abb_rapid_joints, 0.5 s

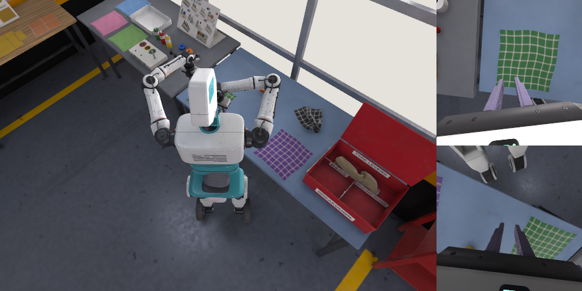R joints 102 17 -93 114 -86 89 -56, 364 -27 145, 12 -6 -99, 46 89 1, 30. L joints 110 23 -117 67 113 -76 11, 595 166 152, 8 -4 -100, -46 -89 0, 30. Torso joints 354. Base. Camera -618 -164 1489, 48 10 -87, 6 -100 -8
T_ROB_R: MoveAbsJ [102.1,16.9,-93.4,114.1,-86.0,89.4,-56.1], vmax, fine, tool0;
T_ROB_R: g_MoveTo 29.9;
T_ROB_L: MoveAbsJ [109.8,22.9,-116.8,67.1,113.4,-75.5,11.0], vmax, fine, tool0;
T_ROB_L: g_MoveTo 30.4;
Set_torso [354.3];
Set_base [0.0,0.0,0.0];

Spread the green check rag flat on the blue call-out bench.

T_ROB_R: MoveAbsJ [100.9,14.3,-94.7,110.1,-86.7,88.9,-45.8], vmax, fine, tool0;
T_ROB_L: MoveAbsJ [107.8,24.2,-115.4,67.6,111.5,-75.7,-0.9], vmax, fine, tool0;
Set_base [0.0,-0.1,0.0];
